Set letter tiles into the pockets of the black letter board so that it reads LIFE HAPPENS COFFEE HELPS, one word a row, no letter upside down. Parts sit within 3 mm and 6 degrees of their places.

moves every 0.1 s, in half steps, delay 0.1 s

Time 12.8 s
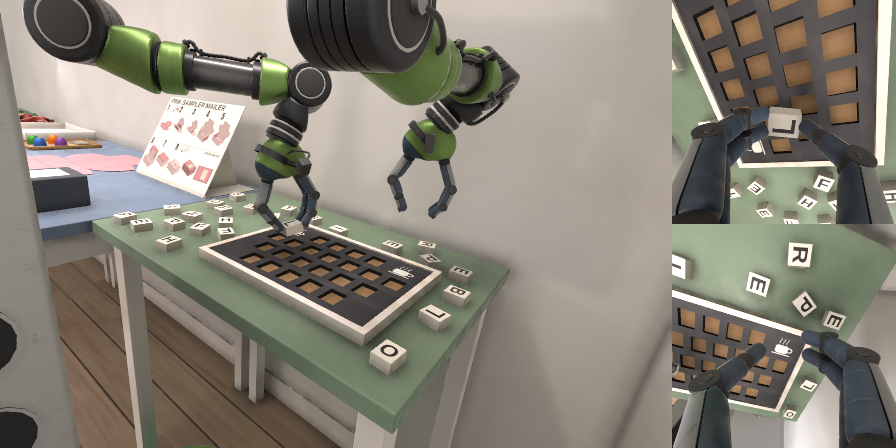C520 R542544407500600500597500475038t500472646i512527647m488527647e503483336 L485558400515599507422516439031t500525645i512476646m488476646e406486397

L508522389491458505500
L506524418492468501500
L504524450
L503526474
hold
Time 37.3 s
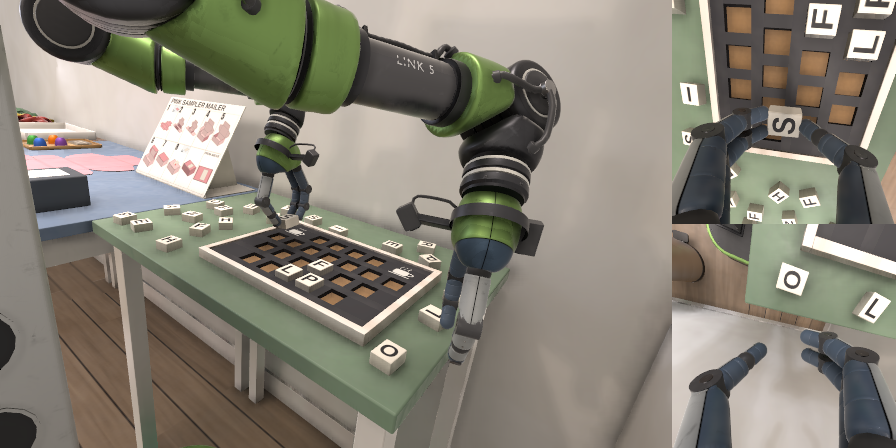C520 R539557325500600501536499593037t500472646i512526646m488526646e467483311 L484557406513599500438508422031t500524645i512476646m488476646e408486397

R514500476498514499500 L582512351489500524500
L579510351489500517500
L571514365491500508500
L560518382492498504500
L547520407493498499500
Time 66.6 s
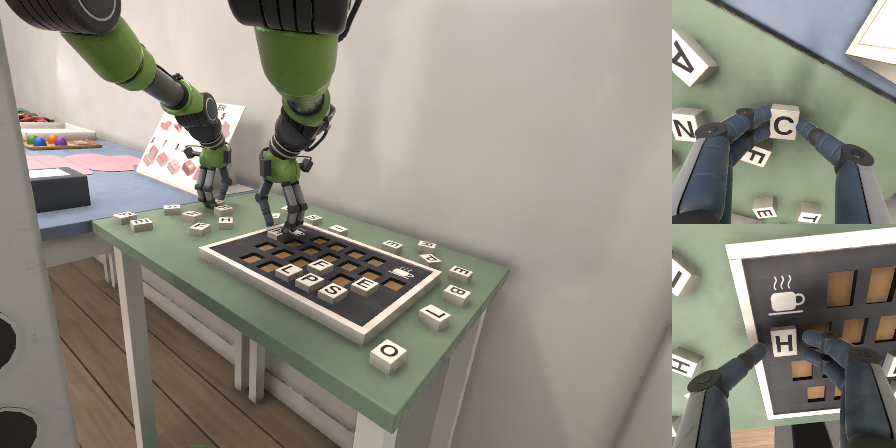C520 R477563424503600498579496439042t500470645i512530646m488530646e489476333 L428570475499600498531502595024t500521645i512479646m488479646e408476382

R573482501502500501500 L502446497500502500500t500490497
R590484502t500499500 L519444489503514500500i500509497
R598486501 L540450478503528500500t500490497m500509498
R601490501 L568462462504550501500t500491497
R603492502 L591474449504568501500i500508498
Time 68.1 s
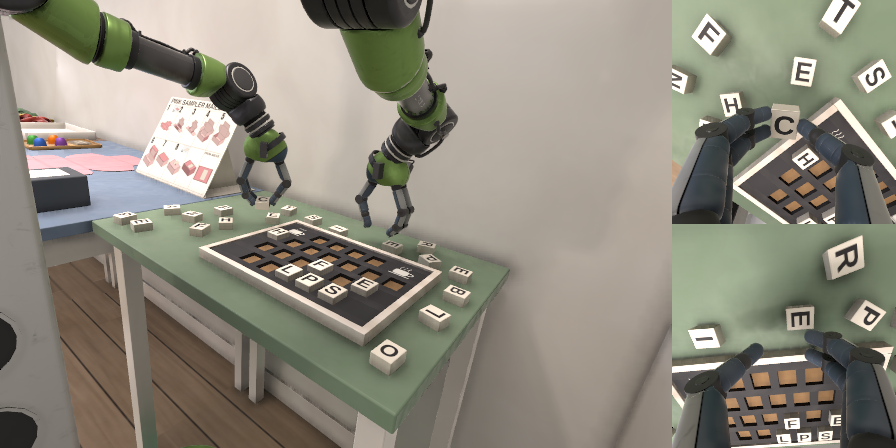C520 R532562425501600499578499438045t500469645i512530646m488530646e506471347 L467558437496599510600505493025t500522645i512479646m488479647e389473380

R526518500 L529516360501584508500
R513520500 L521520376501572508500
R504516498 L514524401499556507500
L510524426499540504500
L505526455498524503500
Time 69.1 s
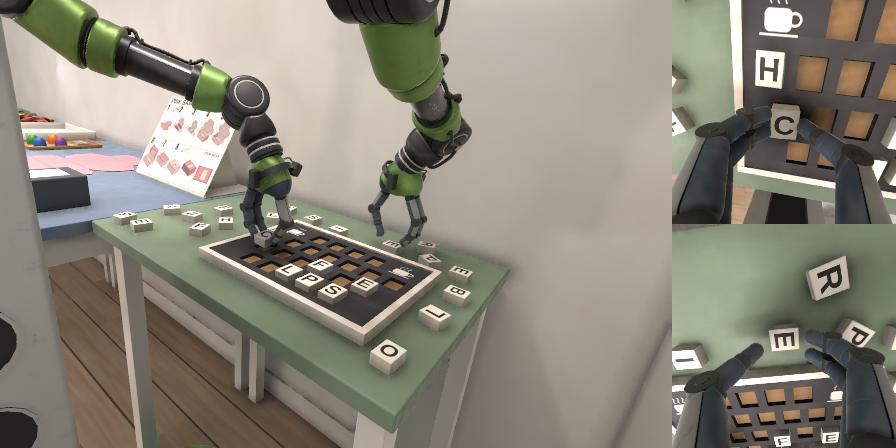C520 R537566425501600499578499437045t500469645i512530646m488530646e508470350 L473565409496599514579512439025t500522645i512479646m488479647e385473390

hold
R501508498 L500504500499500502500
R502518497 L500510500496500502500
R502522497 L501512498494502501500
R501522498 L501510496490500500500
R500518500 L498510499484500498500
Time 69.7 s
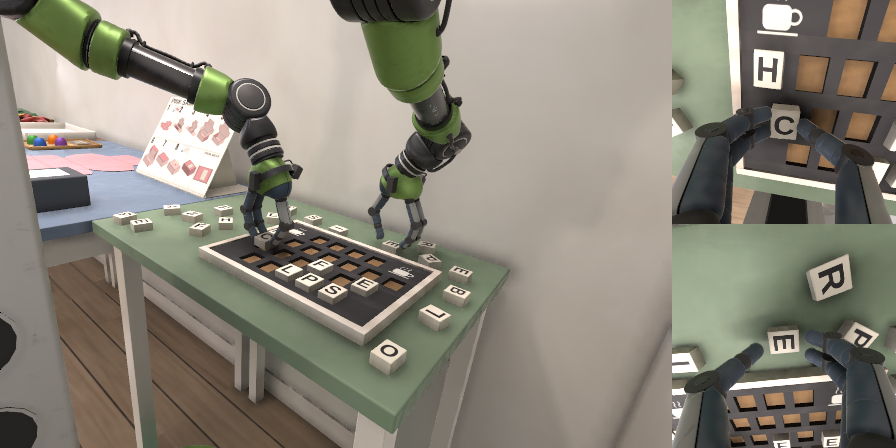C520 R537568425501600499578499437045t500469645i512530646m488530646e510469352 L473567409495599512578511439025t500522645i512479646m488479647e386474390

R498512499 L496512505475500496500
L496510505478500495500
Lt500492498m500508498
hold
hold
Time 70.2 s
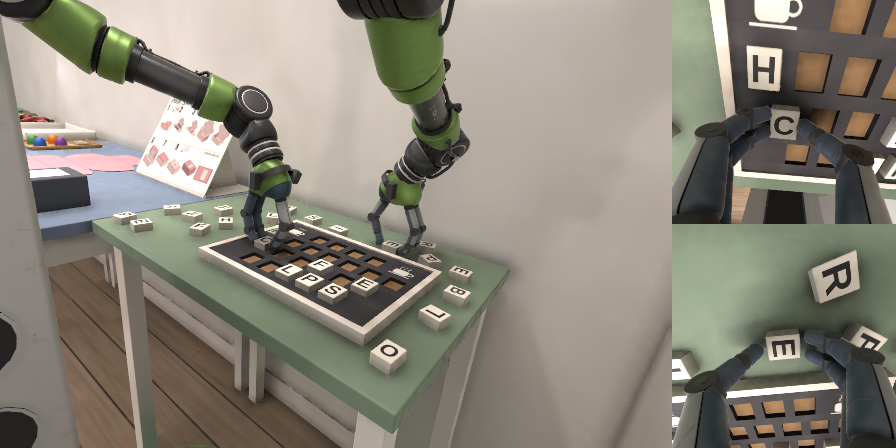C520 R537571425501600499578499437045t500469645i512530646m488530646e511468353 L473568409498600499579502438025t500522645i512479646m488479647e390474388

Li500507498
hold
Rt500504500i500496500m500496500 Lt500494498i500505499m500506498
R500500500t500505500i500495500m500495500 Lt500498500i500502500m500502500
R500502500t500505500 L498500499t500501500i500499500m500499500
Rt500504500i500495500m500496500 L498498499t500502500i500498500m500498500
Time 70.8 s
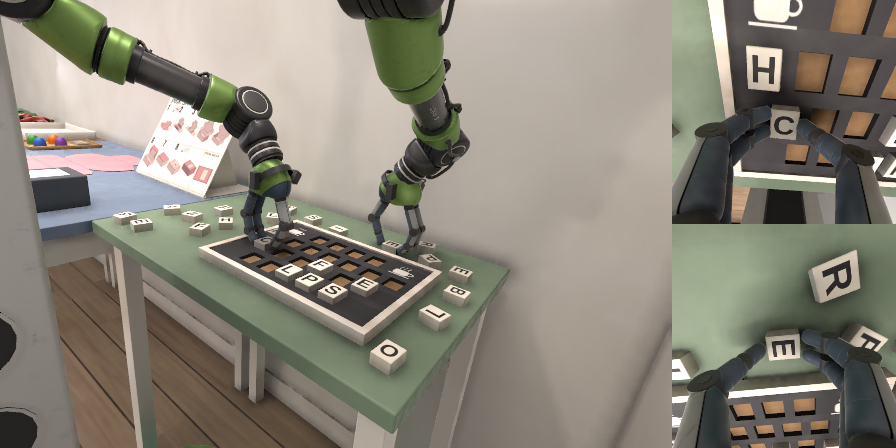C520 R537571425501600499578499437036t500473645i512526646m488526646e511468354 L473568409498600499579501438026t500522645i512478646m488478647e390474388

R500500500t500506498i500496499m500496499 L498494499t500504500i500496500m500497500
Rt500513496i500490498m500490498 L500478497t500505500i500496500m500496500
R498496499t500517494i500488496m500487496 L497464500m500495500
R498486499t500515496m500488497 L482464516i500497500m500497500
R498476499t500514496i500488497 L462474536500502500500
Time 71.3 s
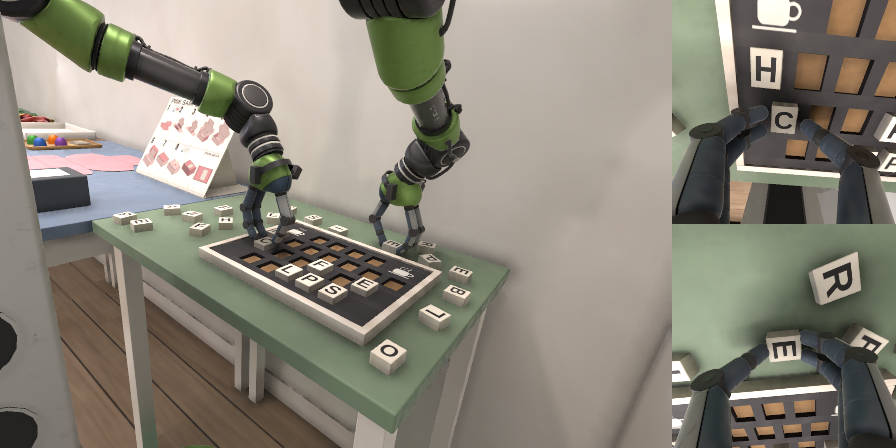C520 R537571425501600499578499437031t500476644i512524646m488524646e511468353 L472564410497600499579501438037t500528645i512474647m488473647e388474386

R498458499t500513496i500489497 L439482561
R498446496500498500500t500512496m500489497 L421486578501504498500
R491442483500486500500t500511497i500490498m500490498 L407488592503504500500
R482450468503472500500 L396490599502504501500t500501501
R470464448504452501500t500510497i500491498 L389490606502504501500
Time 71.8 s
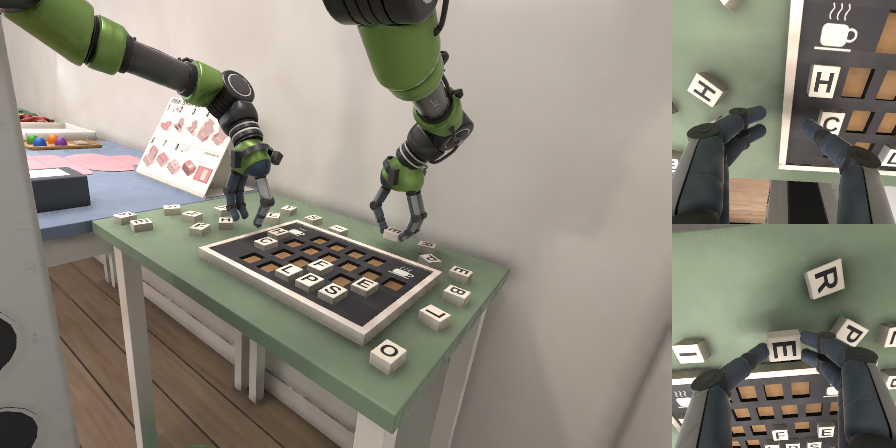C520 R536561424501600500581499442031t500476645i512524646m488524646e507471347 L457561425499600499577501436038t500528645i512473647m488473647e392473376

R459474432504436501500m500491497 L383492609502506501500
R452484422506424499500t500509498i500492498m500492498 L376492609502506501500
R447488415506416499500t500508498 L372492608502506501500
R444492413507412498500 L362492600500506503500
R441494410507410498500i500493498m500493498 L357494588500508503500
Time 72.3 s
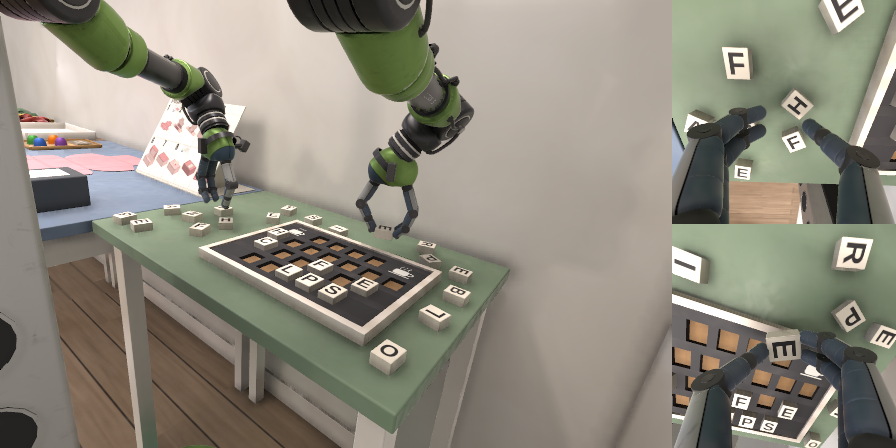C520 R527558409501600505599500488031t500476645i512524646m488524646e499475336 L434560447500600500575500434039t500529646i512472647m488473647e408475378

R442498409507410498500t500508498 L351498553502510504500
R442502409508410496500 L353500509503512502500
R443506407507410495500t500507498 L377506446502512501500
R443508407508412493500 L408510397500512503500
R450512415508418493500 L444514374500512503500
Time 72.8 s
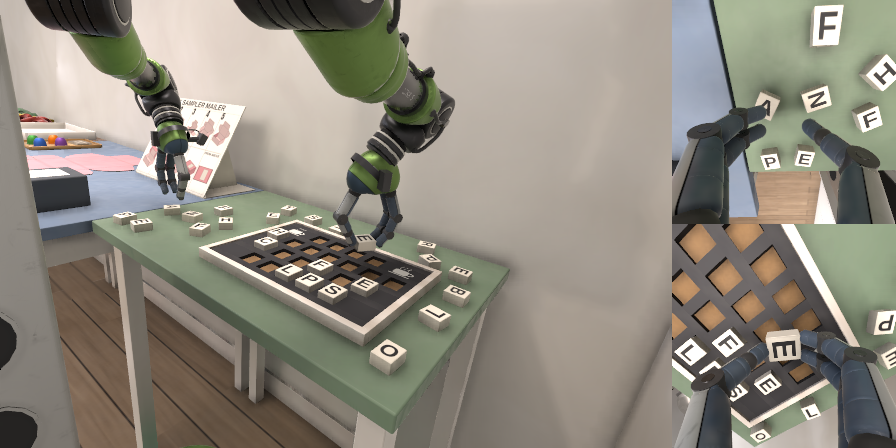C520 R516558392500599511588495548032t500476645i512524646m488524646e490477322 L408560448500600501570501429039t500529646i512472647m488473647e415476380

R455516424505428494500t500508498 L468516376500510503500
R465520442504444495500 L484518398
R474526459504458495500 L491520424
R484528475502474497500 L494522452499502502500
R490528487 L496524476
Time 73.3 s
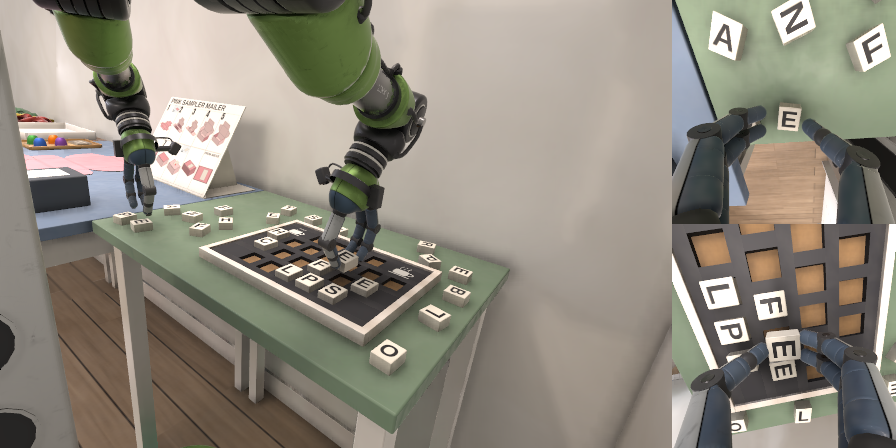C520 R509563381498599514564490577032t500476645i512524646m488524646e486477313 L404564429499600502567502426039t500529646i512472647m488473647e424472369

L499518489
R498510499
hold
hold
hold
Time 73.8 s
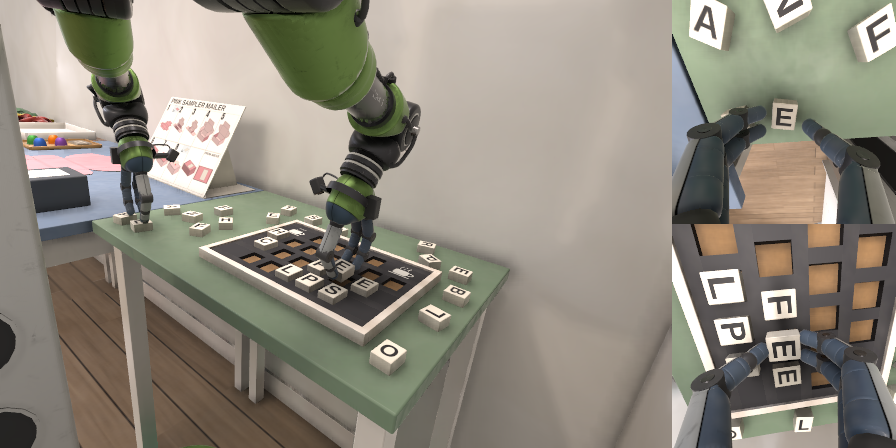C520 R509565380498599514562490578032t500476645i512524646m488524646e486477313 L404566427499600501566501425039t500529646i512472647m488473647e424472369

R501506498 L498508499
R503510500501502498500 L498518499
R502512497498502499500 L497522500
R501510496494502498500 L497522500
R500512500484500495500 L499518502
R498512506477500494500 L500514500
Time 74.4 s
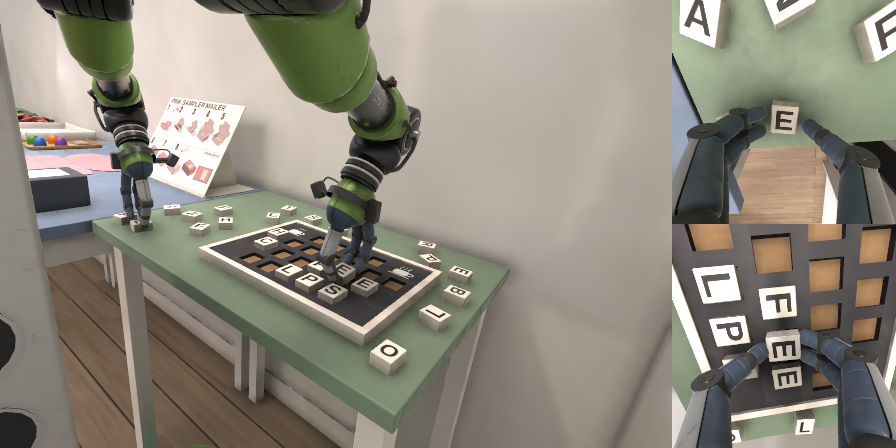C520 R509567380499599513562491578032t500476645i512524646m488524646e487477315 L403569427499600501567501425039t500529646i512472647m488473647e423473371

R498508506478500495500
R499506504
Rm500492498
Rt500509498i500492498
hold
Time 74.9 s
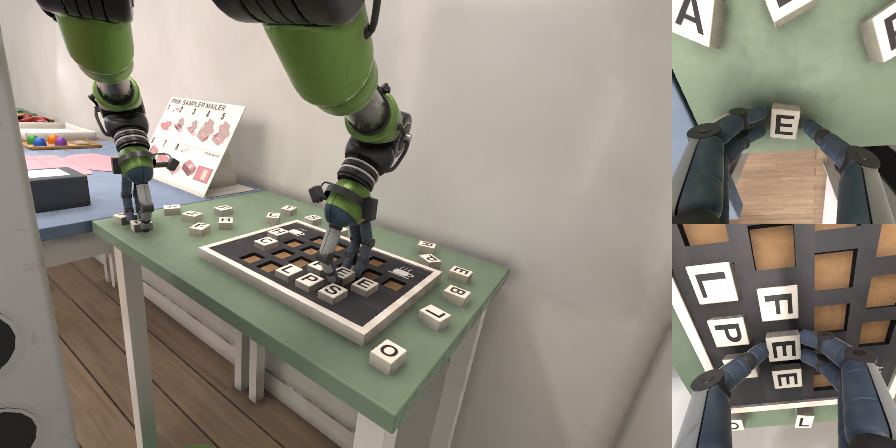C520 R509568381501600501562498578031t500476645i512524646m488524646e489477321 L403571427499600501567501425039t500529646i512472647m488473647e423473371

hold
Rt500504499i500496499m500496499 Lt500494500i500505500m500506500
R500502500t500499500i500499500m500499500 L500502500
R500500500t500498500i500502500m500502500 Lt500494500i500505500m500506500
R498494499t500497500i500503500m500503500 Lt500498499i500501500m500502499
R497478498504500498500t500496500i500504500m500504500 L498498499t500494498i500504499m500505498
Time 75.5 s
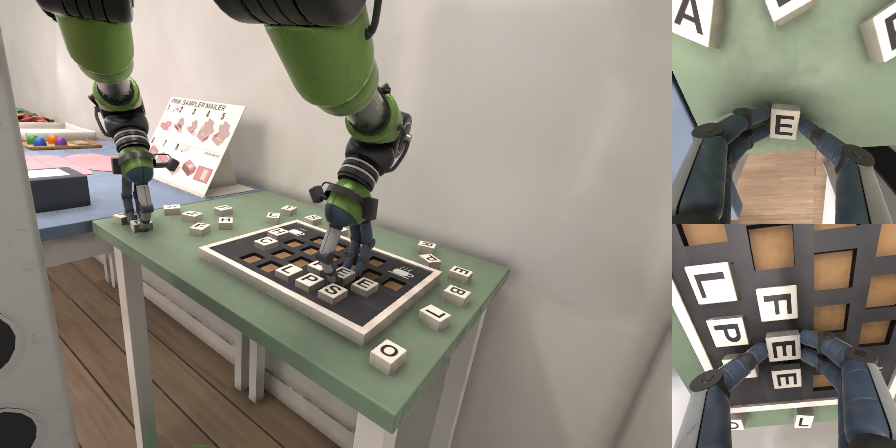C520 R509568381501600501562498578034t500474645i512526647m488526647e489477321 L403571427499600501567501425028t500523646i512477647m488478647e423473371

R498462496507500498500t500496500i500504500m500504500 L498496499t500490496i500506498m500507497
R502460484508500496500 L498488499t500488496i500509497m500509497
R508468468510500497500t500498501 L500478497t500488496m500510497
R515476446510502497500i500501500 L500460497t500488496i500510497m500511497
R521482425508502496500 L502446501
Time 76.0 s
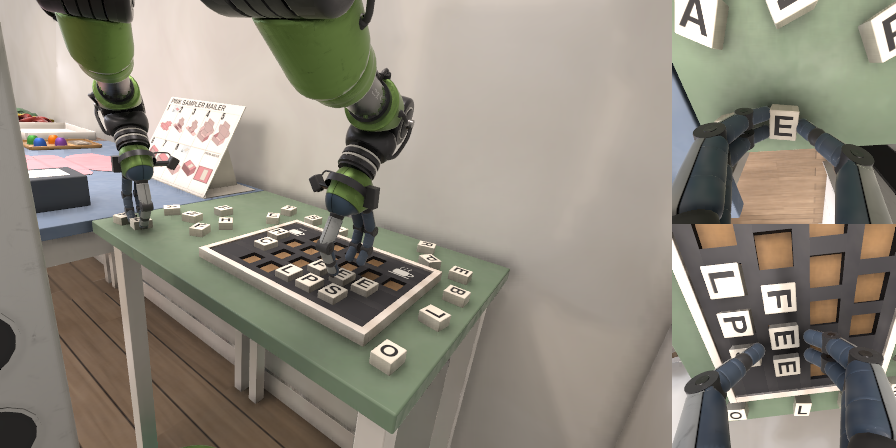C520 R510562378503600506562493578043t500469645i512530647m488530647e486477313 L403569427499600501567501425025t500521645i512478646m488479646e423472370

R523486409507504495500t500499500 L511444519t500488496
R527488401504504495500 L525452540498498499500
R528492397500504497500 L546464571497496500500
R529498395494504498500 L565474595496494499500
R529504395492504501500 L594482604494492498500
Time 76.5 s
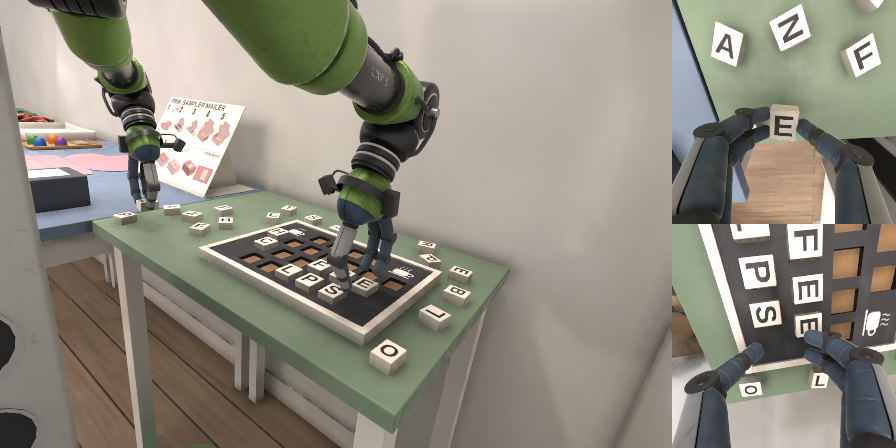C520 R515560360505599510564490576045t500468646i512530647m488530647e475475301 L408560434498600500568501426025t500521645i512479646m488479646e418473371

R529508398489504501500 L618486596492490497500
R529512405490504503500 L640488567492490497500
R526514416490502503500 L655492533492490497500
R519518434492502504500 L661494492495492496500
R513520451493502505500 L661498461495492496500
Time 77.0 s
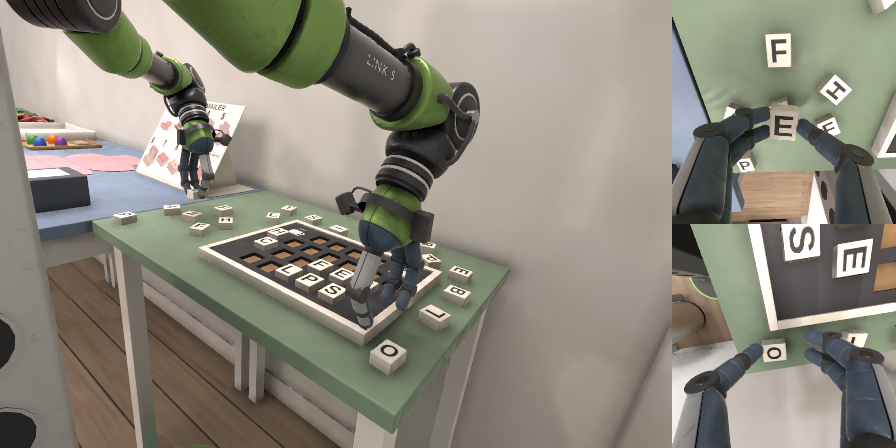C520 R520561343503600504566494575045t500468646i512530647m488530647e468474302 L429557449498600496571498430025t500521645i512479646m488479646e410476382

R508522471 L656500437495492496500
R504524485 L650502422495492496500
R501518496 L645504413495494496500
L641504405497494495500
L638506400497494495500
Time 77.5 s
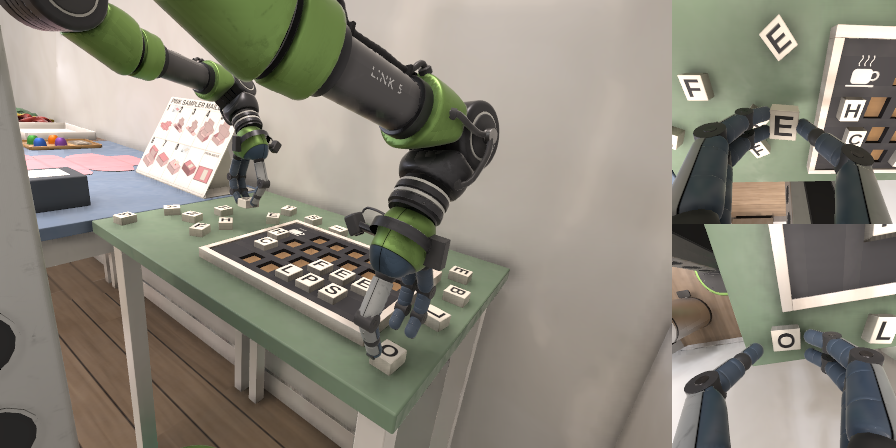C520 R522566337501600502566498575045t500468646i512530647m488530647e468474305 L463558436499600493575496434025t500521645i512479646m488479646e402476386

L634506394495494496500
L631506392495494496500
L629506391t500489497m500510497
L628508389495496496500
L625510390495496496500
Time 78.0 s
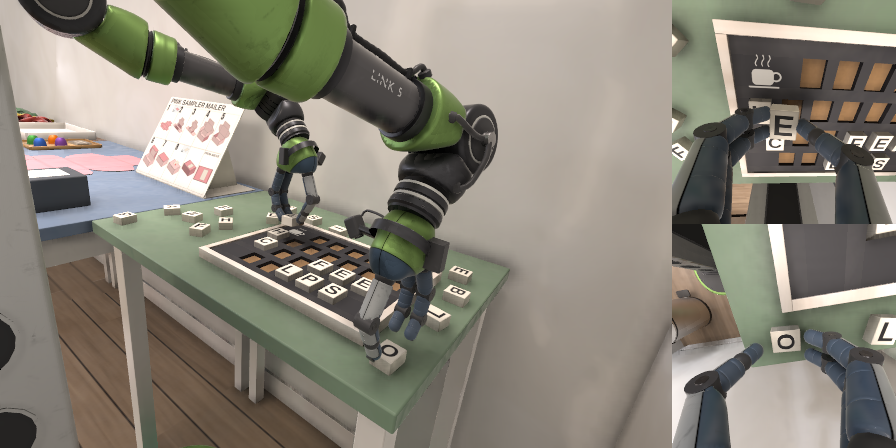C520 R522566337501600501566498575045t500468646i512530647m488530647e468474305 L489559416500600491577495436025t500521645i512479646m488479646e404477394

L615514399495496496500
L600518411497496498500
L578518429497496498500t500490497i500508498
L558516446m500509498
L533518468
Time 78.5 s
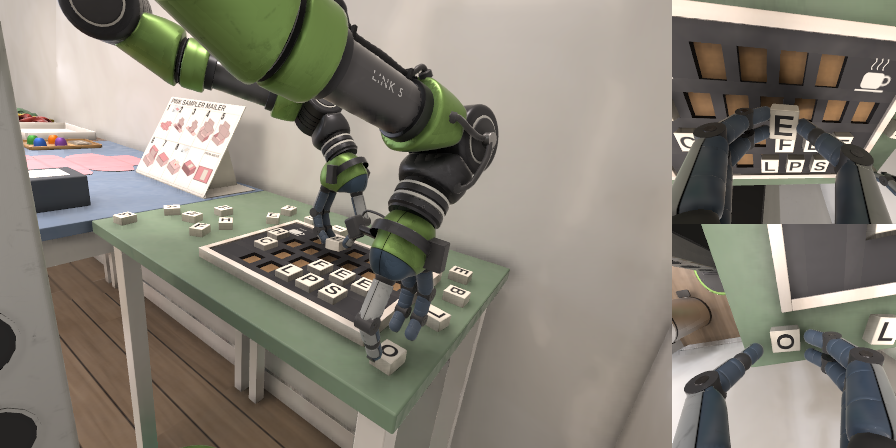C520 R522566337501600501566498575045t500468646i512530647m488530647e468474305 L508562399500599489578493438025t500521645i512479646m488479646e415477399

L517520485
L504516495t500491497
L501510498
Lt500492498i500507498m500508498
hold
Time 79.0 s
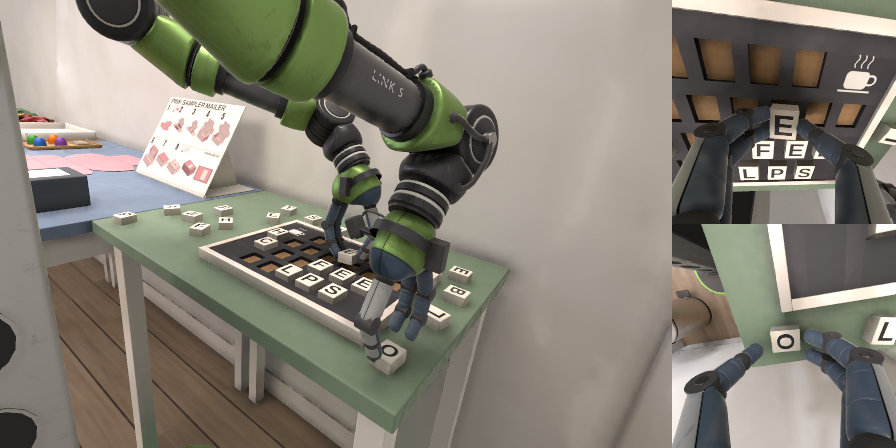C520 R522566337501600501566498575045t500468646i512530647m488530647e468474305 L513565395501599488579492439025t500521645i512479646m488479647e420477399

hold
hold
L497504500500502503500t500492498i500506498m500507498
L497510500501506506500t500493498
L499512502503506505500
L500510503508504503500
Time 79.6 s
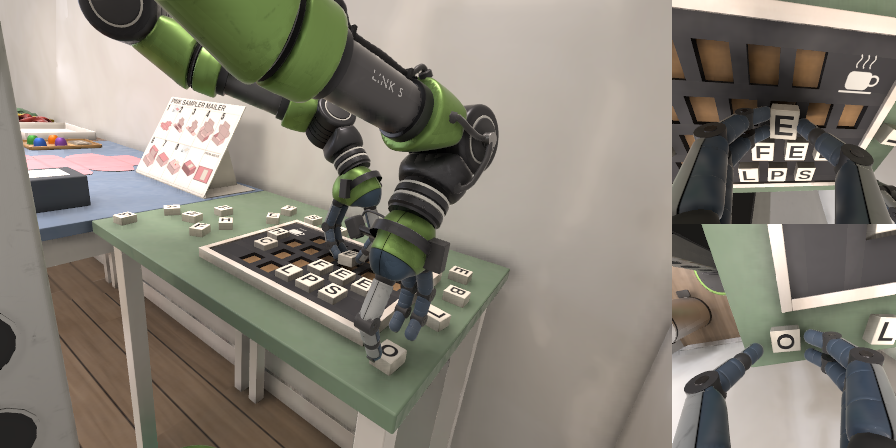C520 R522566337501600501566498575045t500468646i512530647m488530647e468474305 L513566395499599488578493437025t500522645i512479646m488479647e422477399

L498510499516502505500
L501508493523500506500
L501506493522500505500
L499502494
R498500499 Lt500493498i500507498m500508497
